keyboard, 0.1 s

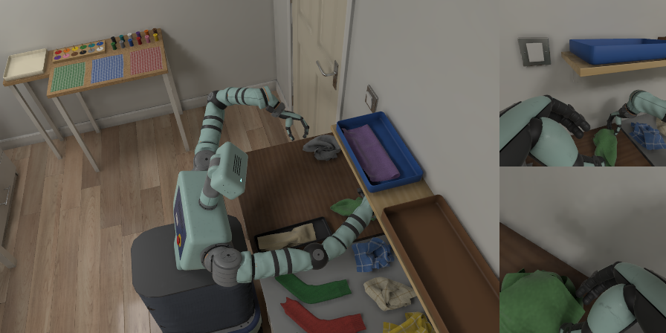R 366 1458 933, -32 91 28, 94 26 21, 36, tips 13 15 104, 18 64 105, 3 64 105. L 86 1156 1107, 16 71 -69, -97 0 -23, 34, tips 12 -16 104, 18 -62 105, 4 -63 105. Base. Camera 2262, -7 76 64, 100 9 0

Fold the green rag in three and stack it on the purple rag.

R> a2 f5 w2
